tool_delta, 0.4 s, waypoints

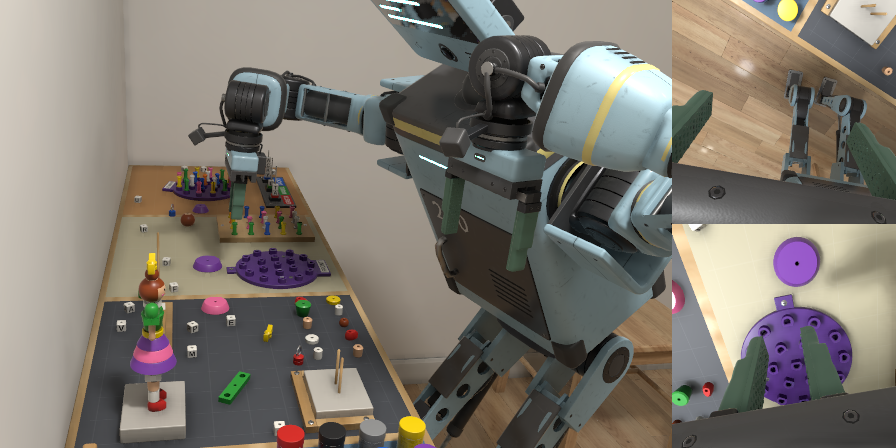R -157 445 1226, -7 100 -1, -24 -1 97, 28. L 201 295 766, 0 100 0, -50 0 87, 110. Base. Camera 576, 3 35 94, 100 -8 0

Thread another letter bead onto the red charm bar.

R520353528501494499500 L500500500
